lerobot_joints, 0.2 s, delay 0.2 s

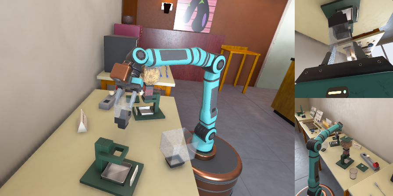R joints -25 8 82 31 62 -53, 728 429 285, 22 61 -76, -94 35 1, 55. Camera 706 1036 600, -11 -90 -42, -99 8 9
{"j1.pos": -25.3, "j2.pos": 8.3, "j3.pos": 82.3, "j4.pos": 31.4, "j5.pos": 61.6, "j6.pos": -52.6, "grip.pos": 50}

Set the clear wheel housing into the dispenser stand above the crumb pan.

{"j1.pos": -32.8, "j2.pos": 13.4, "j3.pos": 77.9, "j4.pos": 28.2, "j5.pos": 56.3, "j6.pos": -45.4, "grip.pos": 41}
